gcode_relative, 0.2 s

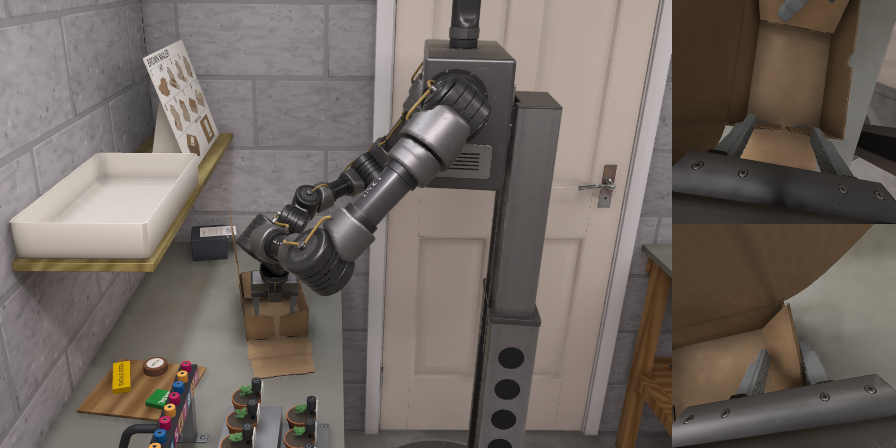R 548 -94 46, 44 15 -89, 31 -95 -1, 42. L 462 103 88, 11 -37 -92, -97 -24 -2, 75. Camera 141 1475 871, 11 -92 -37, -99 -13 1

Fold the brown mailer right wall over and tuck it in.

T1 G91 G1 X6.5 Y0.5 Z-14.3 A-0.4 B0.1 C0.1 S37.3
T2 G91 G1 X0.0 Y0.0 Z0.0 A0.0 B0.0 C0.0 S76.2
